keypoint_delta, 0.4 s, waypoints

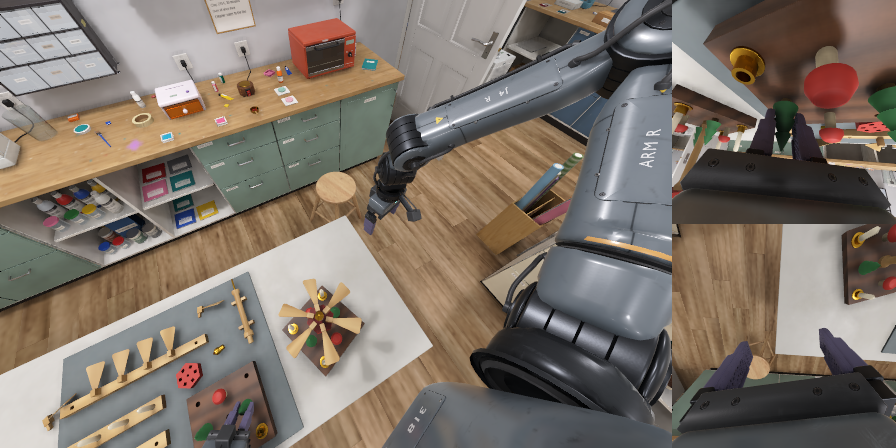R 132 564 351, 0 100 0, -72 0 -69, 94. L -251 782 -125, 1 79 61, -100 -1 2, 26. Base. Camera 862, 0 86 51, 100 0 0

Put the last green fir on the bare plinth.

L500500500485500500515500500 B500500500
